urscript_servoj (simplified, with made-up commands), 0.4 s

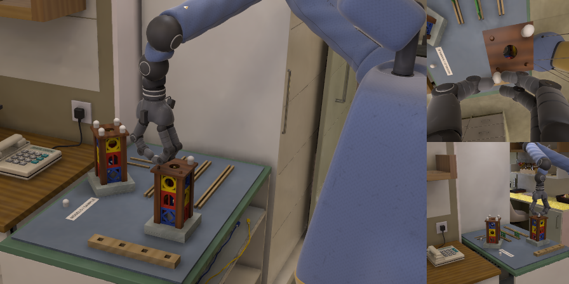R joints 119 18 -111 110 -69 22 0, 675 20 244, -2 0 -100, -100 -1 2, 10, tips 0 -19 159, 15 14 161, -15 14 160. Torso joints 649. Base. Camera -288 1128 930, 53 -75 -39, -81 -58 4
servoj([2.0699, 0.3218, -1.9433, 1.9239, -1.2115, 0.3849, -0.0014])
rq_move(238)
set_thumb([0.000, -0.019, 0.159])
set_index([0.015, 0.014, 0.161])
set_middle([-0.015, 0.014, 0.160])
set_torso([0.649])
set_base([0.000, 0.000, 0.0000])

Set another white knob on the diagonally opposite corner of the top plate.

servoj([2.0515, 0.3392, -1.9490, 1.9295, -1.2019, 0.3766, -0.0117])
rq_move(242)
set_thumb([0.000, -0.017, 0.158])
set_index([0.015, 0.012, 0.160])
set_middle([-0.015, 0.013, 0.160])
set_base([0.000, 0.000, 0.0002])
